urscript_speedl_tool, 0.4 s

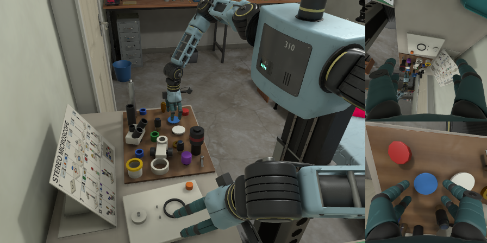R -34 749 1101, 0 100 0, 28 0 -96, 63, tips 18 -39 131, 19 40 131, -19 40 131, -19 -40 131. L 63 464 338, -25 84 49, -89 0 -46, 112, tips 19 66 131, 19 -66 131, -19 -66 131, -19 66 131. Base. Camera 811, 1 59 81, 100 -1 0

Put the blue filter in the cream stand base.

speedl(in_tool([0.000, 0.004, 0.081, 0.00, 0.00, 0.00]), a=5) # right
rq_move(112) # right
set_thumb([0.000, 0.000, 0.000]) # right
set_index([0.000, 0.000, 0.000]) # right
set_middle([0.000, 0.000, 0.000]) # right
set_ring([0.000, 0.000, 0.000]) # right
speedl(in_tool([0.000, 0.000, 0.000, 0.00, 0.00, 0.00]), a=5) # left
rq_move(0) # left
set_thumb([0.000, 0.000, 0.000]) # left
set_index([0.000, 0.000, 0.000]) # left
set_middle([0.000, 0.000, 0.000]) # left
set_ring([0.000, 0.000, 0.000]) # left
set_base([0.000, 0.000, 0.000])
